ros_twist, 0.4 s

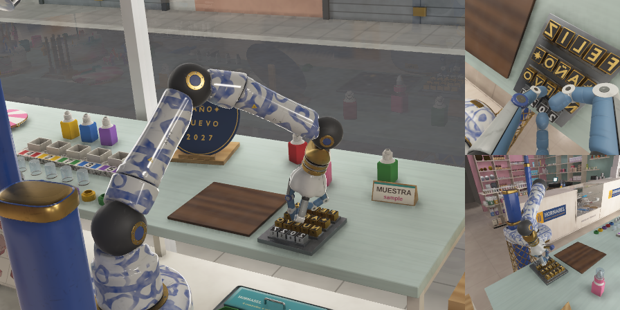R 470 -223 55, 8 37 -93, -18 -91 -38, 10, tips 0 1 147, 16 10 108, -17 10 109. Base. Camera -1085 -831 938, 83 41 -39, 41 -91 -9

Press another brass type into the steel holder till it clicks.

twist: {linear: {x: -0.003, y: -0.007, z: -0.049}, angular: {x: 0.00, y: 0.00, z: 0.00}}
gripper: {position: 0.010}
thumb: {thumb_x: 0.000, thumb_y: 0.000, thumb_z: 0.000}
index: {index_x: 0.000, index_y: 0.000, index_z: 0.000}
middle: {middle_x: 0.000, middle_y: 0.000, middle_z: 0.000}
cmd_vel: {linear: {x: 0.000, y: 0.000}, angular: {z: 0.000}}
